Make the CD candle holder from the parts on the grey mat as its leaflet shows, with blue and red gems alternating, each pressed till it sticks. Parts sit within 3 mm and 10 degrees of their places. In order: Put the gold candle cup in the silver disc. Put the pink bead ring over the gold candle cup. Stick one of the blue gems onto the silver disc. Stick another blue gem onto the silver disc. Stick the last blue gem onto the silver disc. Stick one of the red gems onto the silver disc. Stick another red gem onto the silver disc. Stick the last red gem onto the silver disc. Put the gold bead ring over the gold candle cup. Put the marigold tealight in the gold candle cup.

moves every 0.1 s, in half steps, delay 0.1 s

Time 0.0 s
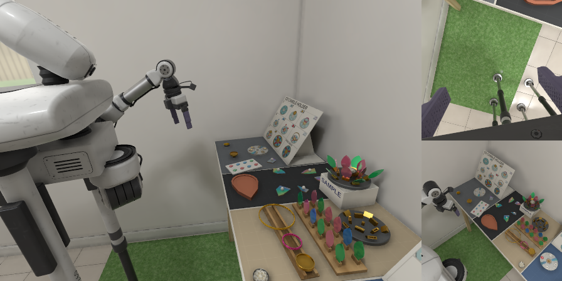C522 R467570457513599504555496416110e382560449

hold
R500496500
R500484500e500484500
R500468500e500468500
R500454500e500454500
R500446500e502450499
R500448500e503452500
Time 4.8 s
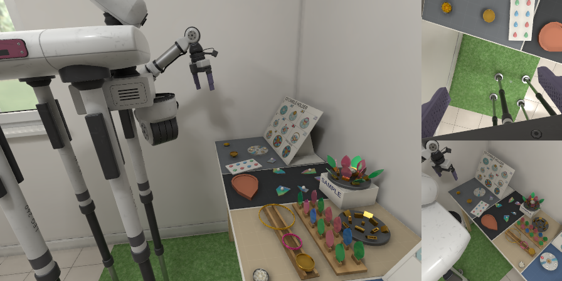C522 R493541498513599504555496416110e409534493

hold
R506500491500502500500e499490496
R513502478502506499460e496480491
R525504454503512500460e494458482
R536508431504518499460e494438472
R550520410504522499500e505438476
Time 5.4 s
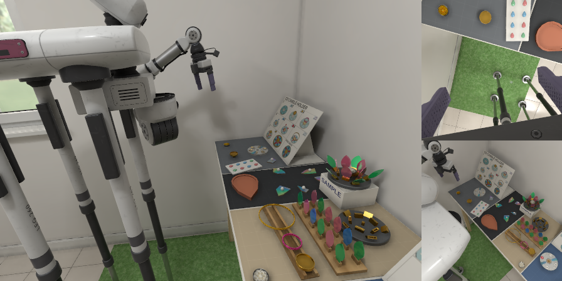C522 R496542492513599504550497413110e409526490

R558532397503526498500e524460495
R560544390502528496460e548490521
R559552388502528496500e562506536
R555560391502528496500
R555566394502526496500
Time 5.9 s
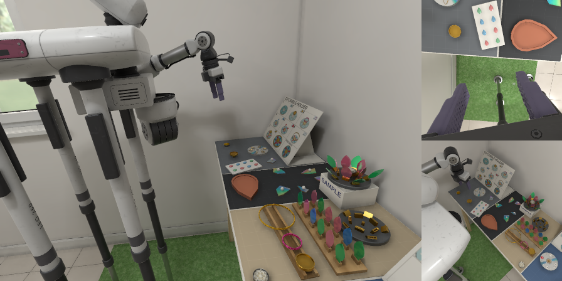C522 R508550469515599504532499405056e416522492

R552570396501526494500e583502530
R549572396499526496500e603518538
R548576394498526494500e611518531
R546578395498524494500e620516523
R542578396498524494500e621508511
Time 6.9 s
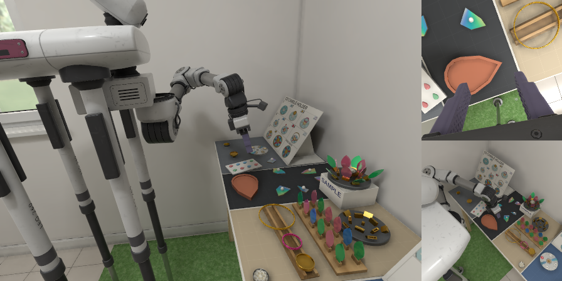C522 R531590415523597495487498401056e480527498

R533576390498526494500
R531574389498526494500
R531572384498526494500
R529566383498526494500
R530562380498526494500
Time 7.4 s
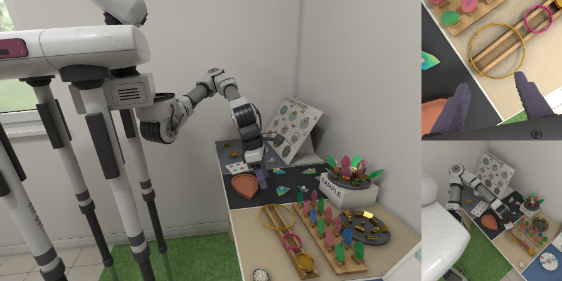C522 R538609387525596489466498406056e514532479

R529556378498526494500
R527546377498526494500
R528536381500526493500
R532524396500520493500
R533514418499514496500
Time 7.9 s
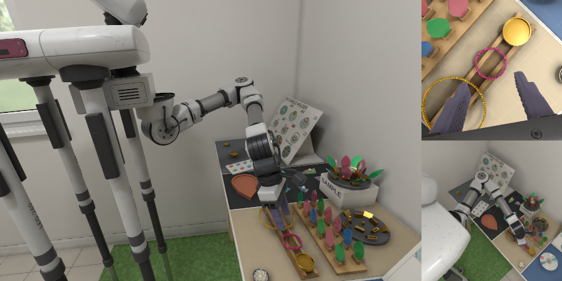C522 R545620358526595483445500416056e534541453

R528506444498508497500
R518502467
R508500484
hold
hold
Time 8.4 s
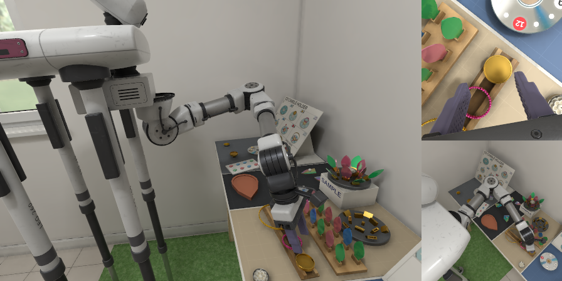C522 R549622347527594480441500419056e537543446

hold
R502510499
R502520496
R506532488
R511538482
R510542483
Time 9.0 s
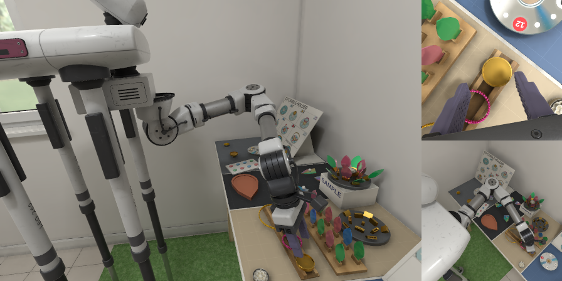C522 R550626346527594480441500419056e539547443

R508536487
R501530492500500503500
R502524496
R500518500500500500500
R500510500
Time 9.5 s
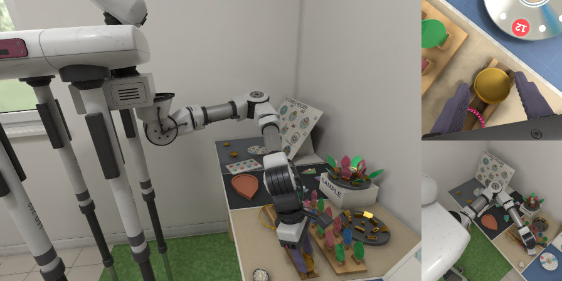C522 R552634343526594480441500419056e540552441

hold
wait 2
R500500500500500500460
R500500500500500500460
R500500500500500500460
hold
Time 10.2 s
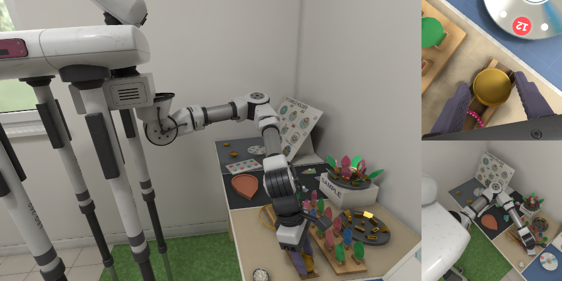C522 R552635343527594480441500419046e540552441

R500500500500500500460
R500500500500500500490
R500500500500500500490
R500500500500500500490
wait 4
R500494500
R500486500
R497466500
R493442500498498501500
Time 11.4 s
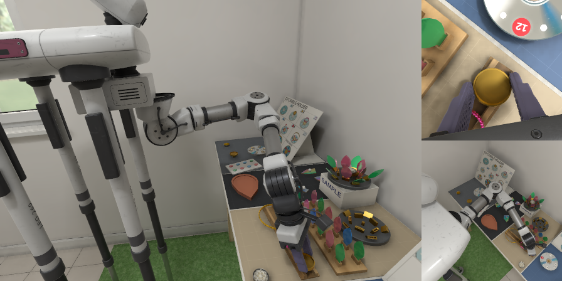C522 R552633343527594480441500419046e540550441

R490410510497492502500
R489390528497484502500
R495400564497476502500
R502428599497470502500
R508464624498468501500
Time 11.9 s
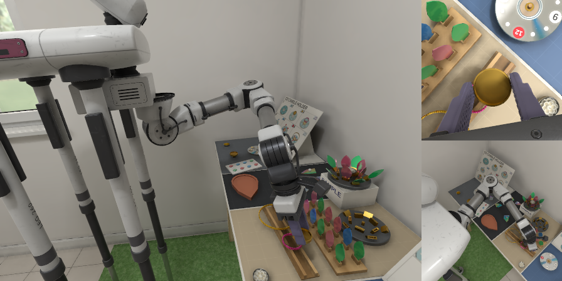C522 R550613349528594481449497414046e536540449

R508488634500470500500e431476607
R508502637503472500500
R507504640504472499500
R507506640504474499500
R507508640504474499500
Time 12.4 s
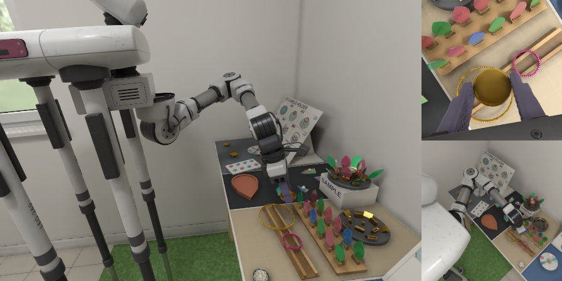C522 R551609385532594490475498403046e513534480

R507508640504472499500
R506508638504472499500
R506508638506472501500
R506508638506474501500
R506508638506474501500
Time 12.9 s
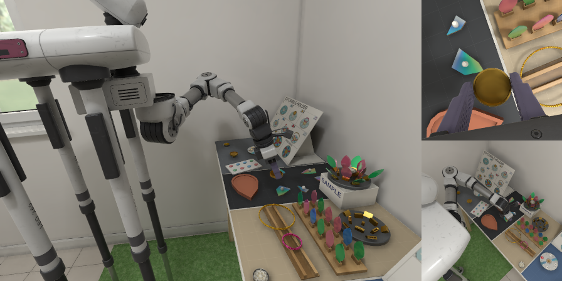C522 R553611419533594501498501400046e488534497

R506510638506472501500
R505510639506472501500
R505508639504472502500
R505508639503474500500
R505508636503474500500
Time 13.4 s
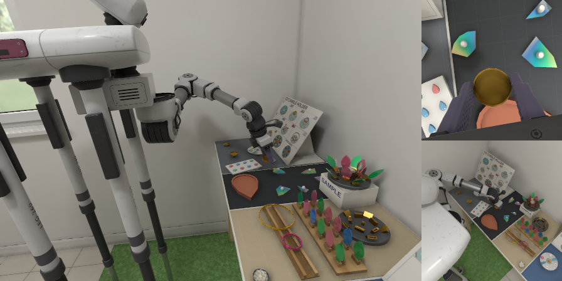C522 R554613454531595511522504403046e467535503

R505508636503474500500
R503508638501472502500
R503508638500472500500
R503506638500474500500
R505506636500474500500
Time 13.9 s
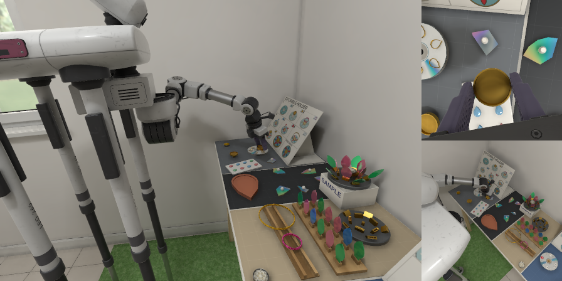C522 R556615488527594518544505410046e456537505

R504506635500474500500
R503518628499472498500
R502532616498470497500
R503554580496470495500
R504564542498476494500
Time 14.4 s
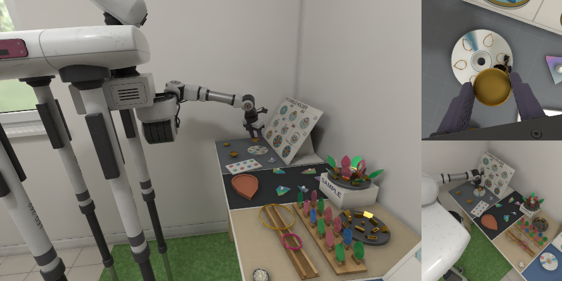C522 R557618518523595522562503421046e455542506

R503558510499486496500
R500538500499492498500
R499518498
hold
hold
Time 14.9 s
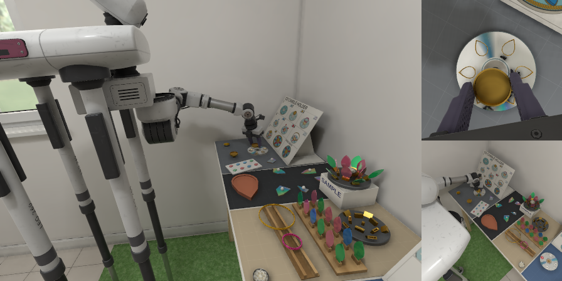C522 R557629523523594524571500430046e457549507

hold
R504504502
R511510504
R516518508
R519522508502500499500
R514526505
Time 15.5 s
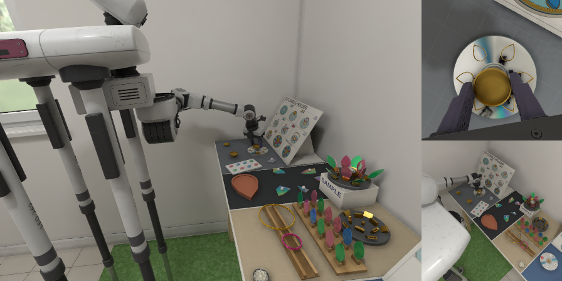C522 R560632525523594524571500430046e460551507

R505524504
R500518500
R500510500
R502506499
hold
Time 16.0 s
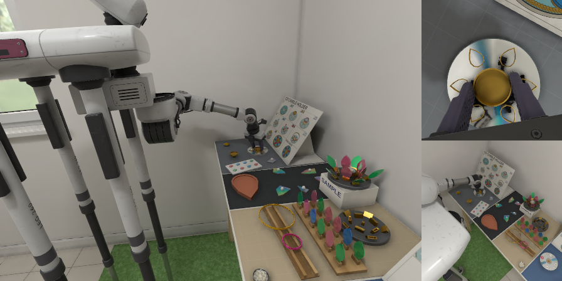C522 R560636525524594524571500430046e460554507

hold
R500500500
hold
hold
hold
R500502500500500500510
R500502500500500500508
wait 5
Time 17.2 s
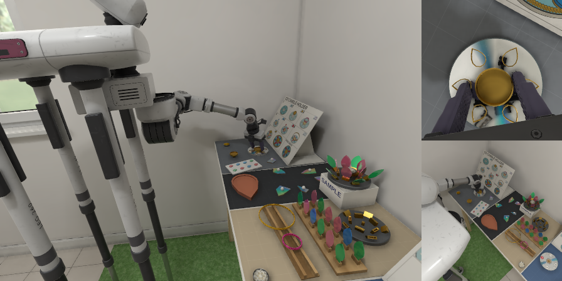C522 R560636525524594524571500430053e460554507

hold
R502496499
R500488497500502500500
R501464494501506502500
R499442488502514503512
R497438450504524505500
R492452406504532505500
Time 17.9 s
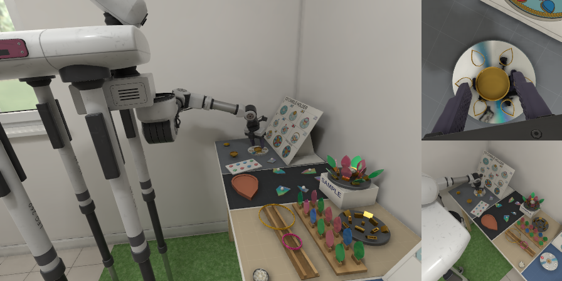C522 R560628523524594524567502426054e459548507

R493472370505534504500
R492488363504532502500
R493498360501532502500
R490500360500530503500
R490500360500530500500
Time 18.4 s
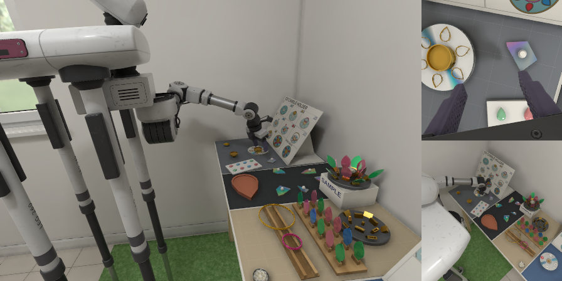C522 R558623495527594520546506411066e459542506

R491500359500530500500
R491500359500530500500
R491500359498530501500
R490500360497530500500
R490500360497530500500
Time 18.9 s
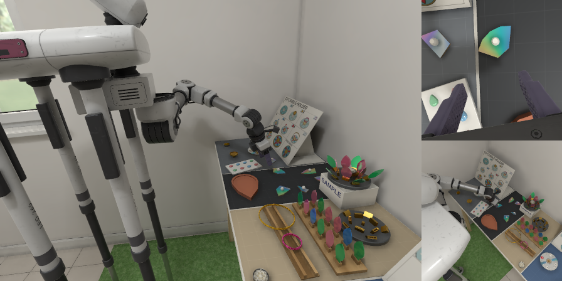C522 R555623456531594512519507402066e472542504

R490500360497530500500
R490500357496530501500
R490500357496530501500
R489500358496530501500e601510454
R489500358496530501500e606510441
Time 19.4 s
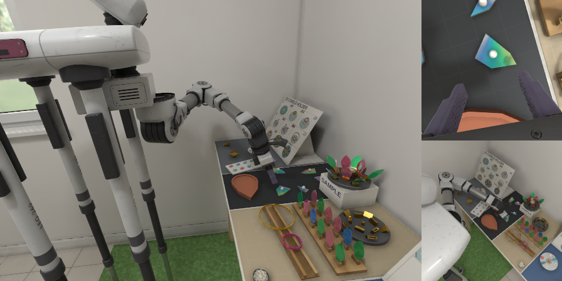C522 R553624421533594502493504400066e495545496

R489500358496530501500
R489500358496530501500
R487500360496530501500
R488500361496530501500
R487500367497528500500
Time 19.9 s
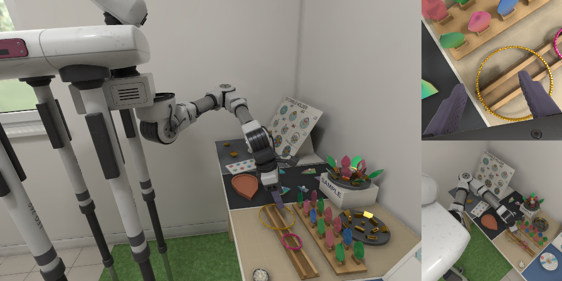C522 R550624386531595490467501406066e521549476

R489500386498524501500
R490502407498520501500
R494504439498516501500
R498508467499512498500
hold
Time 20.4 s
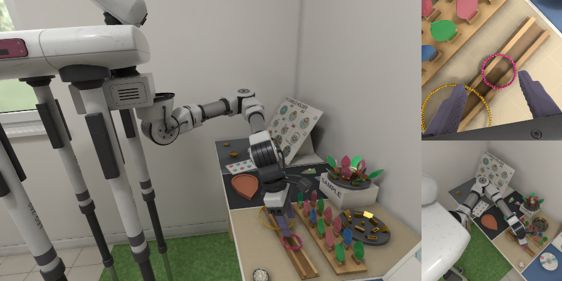C522 R547624362528595484451500413066e532551460

R500504497
hold
hold
hold
R503508500
R506518498
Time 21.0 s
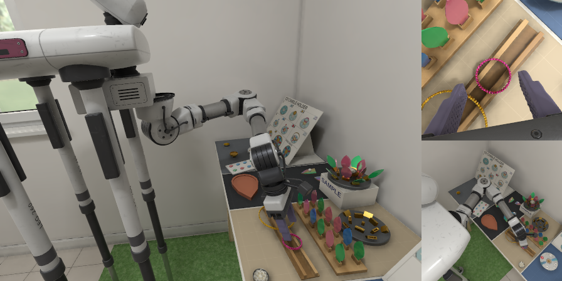C522 R548625361529594483449500414066e532552460

R510530493501500502500
R511536492
R508536494
R503530498
R502518499
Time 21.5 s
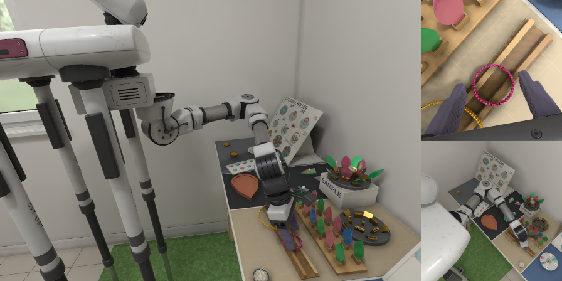C522 R550633360528595484449500414066e533556458

R500510500
R500506500
hold
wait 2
R500498500500500500487
hold
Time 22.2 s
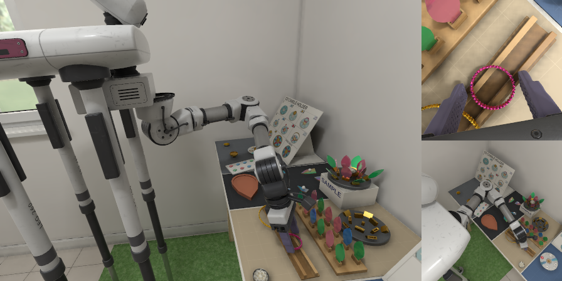C522 R550635360528595484449500414066e534558457

hold
hold
hold
hold
hold
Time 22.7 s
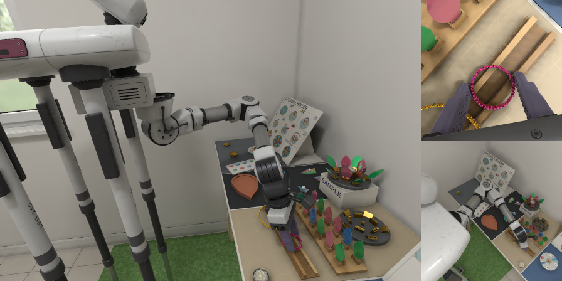C522 R550634360528595484449500414056e534558457

R500500500500500500496
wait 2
R500494500
R500486500
R500464500500498500500
R501440502498494501500e495464506
R502406513497484502500e487444520
R502388533495476504500
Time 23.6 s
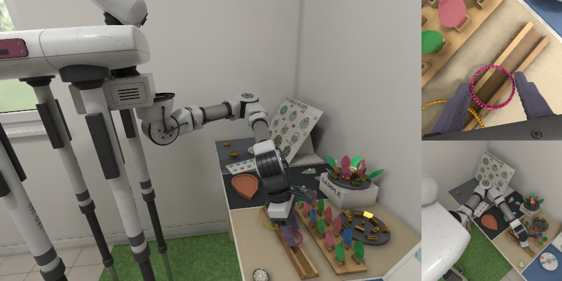C522 R550628360528595484451500413056e533554458

R506398571496470501500
R506432605498466501500
R510470630500466500500
R510496640503470500500
R508510644504472499500
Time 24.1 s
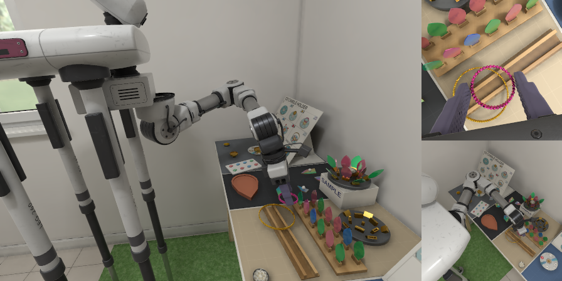C522 R551608382531595489477497403056e516542480

R507512642504472499500
R507516642504470499500
R509518641504472499500
R509518641506472501500
R507518642506472501500
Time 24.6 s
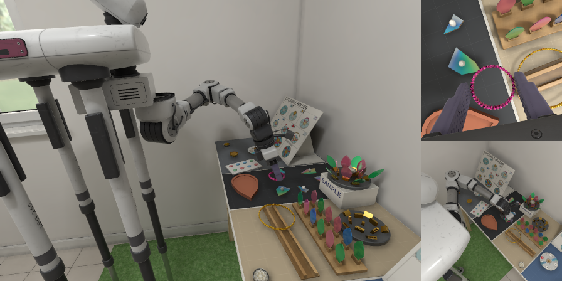C522 R553611418533595500500500400056e490543498

R507518642506470501500
R506518641503472500500
R506520641503472500500
R506520641503472500500
R506520641503472500500
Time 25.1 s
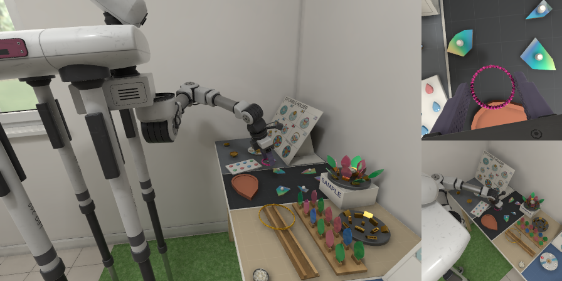C522 R555616453531595510525503403056e467545505

R506518641501472502500
R505516639501472502500
R505514639501472502500
R505514639502472499500
R505512639499472498500
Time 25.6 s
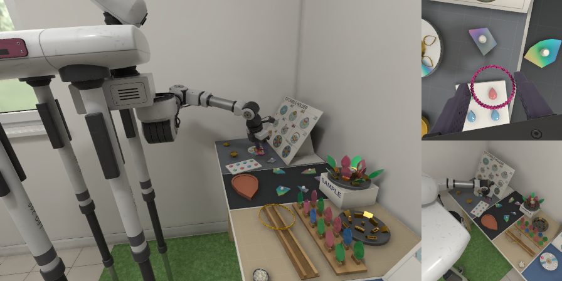C522 R556620488526595518547504412056e456547507

R505510636499474498500
R505510629499474498500
R505518606499474498500
R504528579499476498500
R504530542499484498500
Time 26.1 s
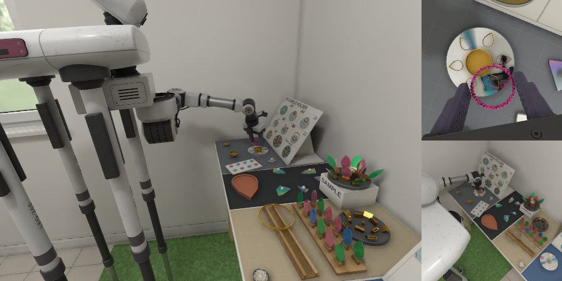C522 R558624519523595522566501425056e456552507

R502528516500490497500
R500516500
hold
hold
R500500500
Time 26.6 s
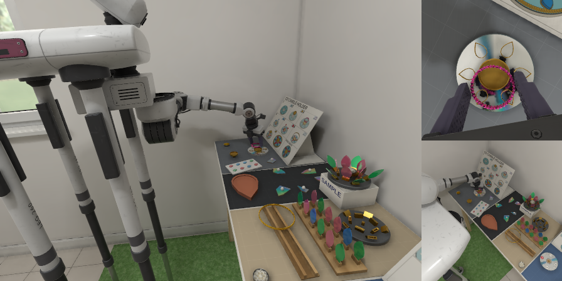C522 R558628523523595523571500430056e456554507

hold
R501504502
R505510504
R510518507498500501500
R516524508
R513528508
R508528504
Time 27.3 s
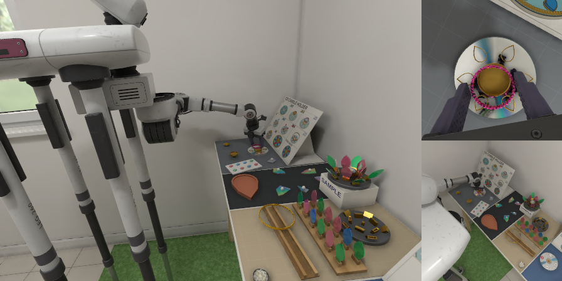C522 R560631524522595523571500430056e458556507

R501522502
R500514500
R500508500
hold
hold
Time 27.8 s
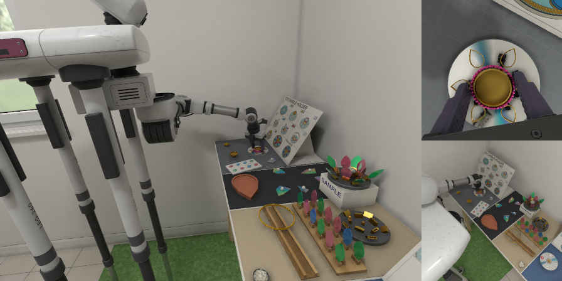C522 R561636525523595523571500430056e460559507

R500504500500500500510
R500504500500500500508
hold
hold
hold
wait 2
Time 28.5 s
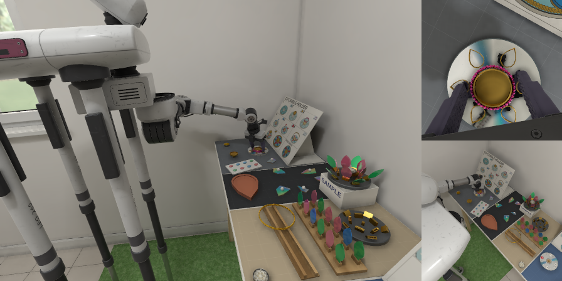C522 R561636525523595523571500429064e460559507

hold
R500494500
R500486500
R499470498500504503500
R494456492499510506464
R475450464499520508500
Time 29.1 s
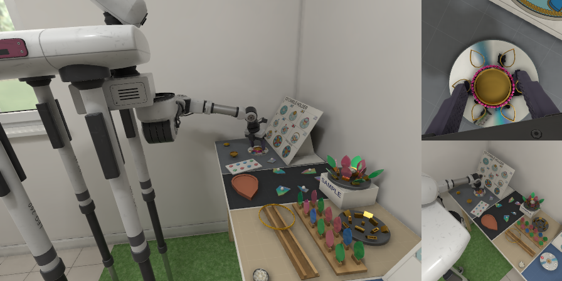C522 R561632525522595522570501428064e459556507

R451456432500530510500
R433472408500532510500
R428490397497528512500
R425500394492526516500
R429504398487524520500
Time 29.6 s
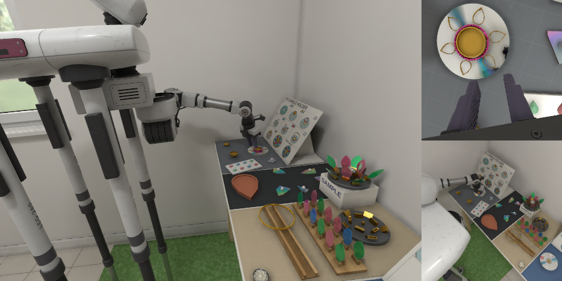C522 R547625505518597517551505414028e448548507

R438514414481524524500
R452526433478522527500
R471532462481516522500
R487528482490510513500
R496518495
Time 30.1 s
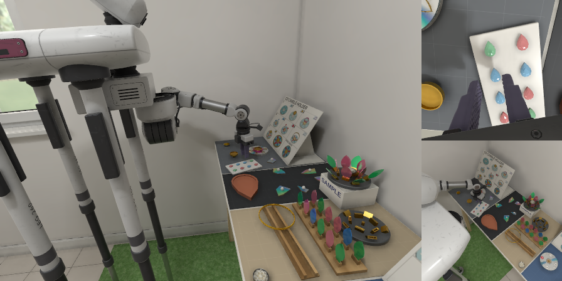C522 R535630489502600501535500406028e448549507

hold
R501500502498500501500
hold
hold
hold
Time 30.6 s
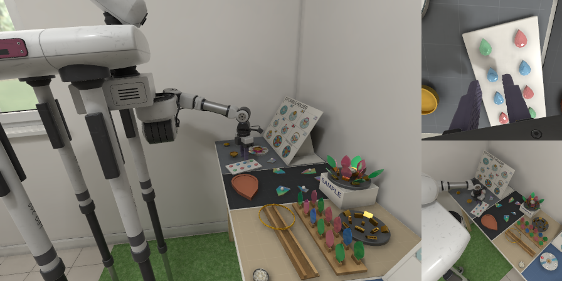C522 R535631489500600499534500406028e449549507

R500506500
R502512499502500499500
R503518498
R504520499
R503522500
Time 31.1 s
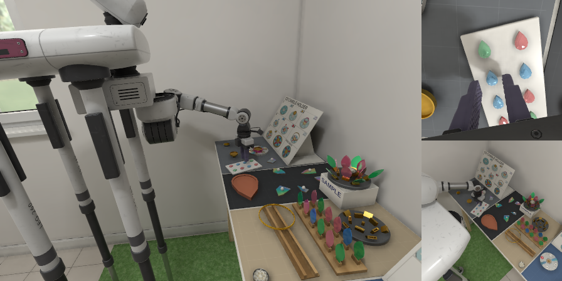C522 R535634488500600500534500406028e450550507

R500520500
R499514498
R500508500
hold
hold
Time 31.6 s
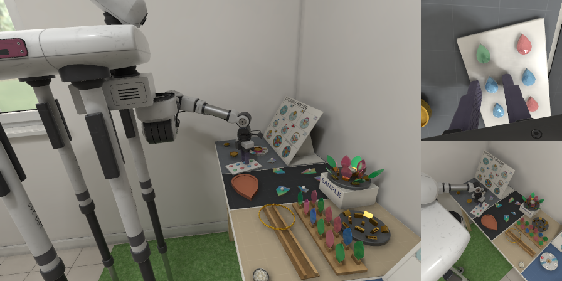C522 R535637488500600500534500406028e451553507

hold
R498500501500500500473
hold
hold
R500498500
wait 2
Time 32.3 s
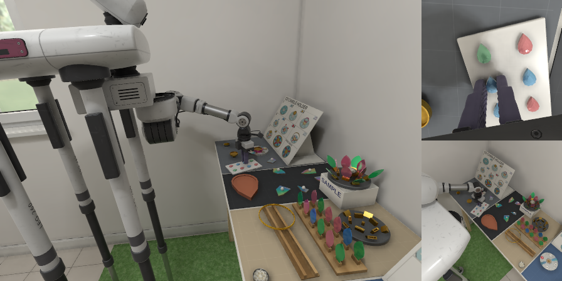C522 R535637489500600500534500406014e450552507

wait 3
R500496500
R500488500
R500470500502502499500
R506452505506506495500
R532438533522512479500
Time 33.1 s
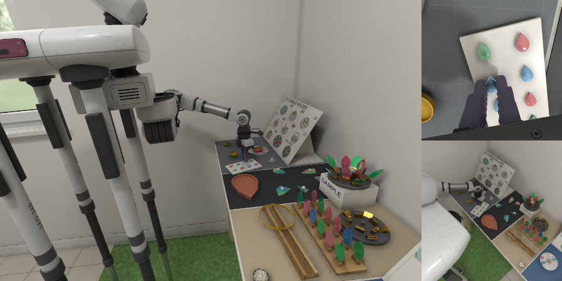C522 R535632489502600502532501405014e449549507

R561436562534516465500
R581456582530516470500
R587480590518514484500
R591498594509512496500
R590504593506512501500e568528501
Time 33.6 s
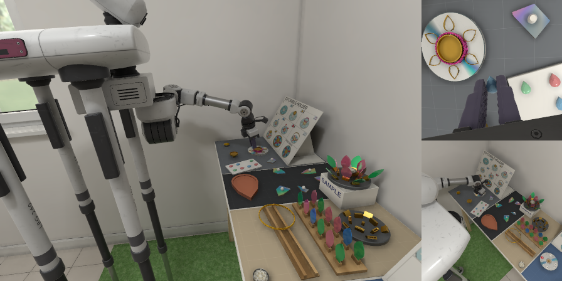C522 R554623508521596519521514403014e454546507

R583508588496512511500
R574518579485514524500
R552532556476514531500
R530546530472512533500
R510544510480508523500
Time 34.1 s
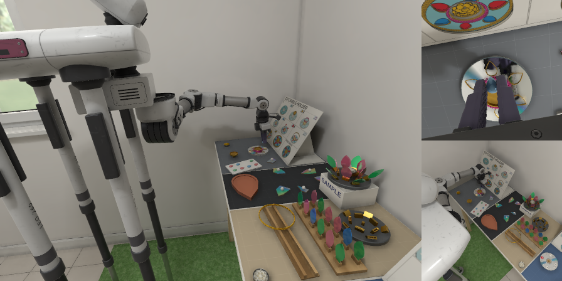C522 R570628525505600504509504400014e480555503

R503532500
R497518500500502503500
hold
hold
hold
